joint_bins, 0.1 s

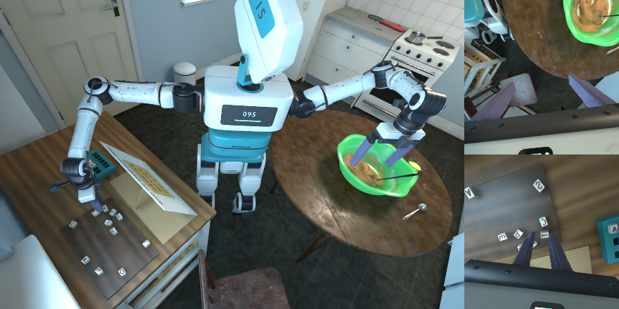R joints 87 97 -108 94 -91 69 68, 309 -582 76, 0 1 -100, -95 -32 0, 32. L joints 4 120 18 102 125 -103 20, 337 424 430, 0 0 -100, 0 100 0, 128. Torso joints 383. Base. Camera 805 -179 1003, -64 14 -75, 7 99 12

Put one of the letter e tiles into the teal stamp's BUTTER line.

126 115 129 123 129 127 115 63 129 128 128 128 128 128 128 255 128 128 128 128
